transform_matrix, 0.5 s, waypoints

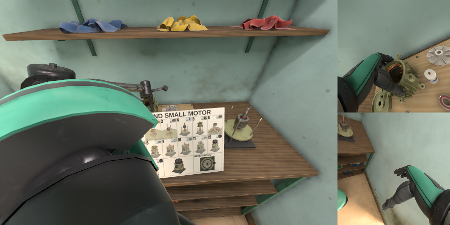R 260 -373 481, 0 0 -100, 99 14 0, 96, tips 15 -12 123, 21 106 124, 4 106 125, -13 107 122, -28 104 102. L 304 699 116, 5 14 -99, -31 -94 -15, 96, tips 19 8 124, 23 -106 124, 2 -106 125, -13 -103 123, -28 -97 106. Base. Head 57 39. Camera 52 75 578, 42 65 -64, 84 -55 -1
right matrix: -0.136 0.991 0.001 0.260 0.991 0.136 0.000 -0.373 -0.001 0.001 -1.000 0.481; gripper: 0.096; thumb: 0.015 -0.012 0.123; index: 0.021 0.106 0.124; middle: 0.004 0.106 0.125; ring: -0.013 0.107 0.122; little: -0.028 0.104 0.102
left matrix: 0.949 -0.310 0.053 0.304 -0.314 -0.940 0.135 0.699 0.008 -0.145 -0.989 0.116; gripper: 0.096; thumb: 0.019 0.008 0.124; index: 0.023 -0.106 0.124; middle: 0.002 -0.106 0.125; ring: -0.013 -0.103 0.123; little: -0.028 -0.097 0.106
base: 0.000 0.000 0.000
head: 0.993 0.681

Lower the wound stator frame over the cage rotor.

right matrix: -0.136 0.991 0.004 0.260 0.991 0.136 0.002 -0.375 0.001 0.004 -1.000 0.481
left matrix: 0.764 -0.636 0.109 0.298 -0.645 -0.758 0.097 0.692 0.020 -0.145 -0.989 0.120; gripper: 0.084; thumb: 0.018 -0.046 0.123; index: 0.021 -0.077 0.129; middle: 0.005 -0.085 0.125; ring: -0.012 -0.099 0.124
head: 0.992 0.681
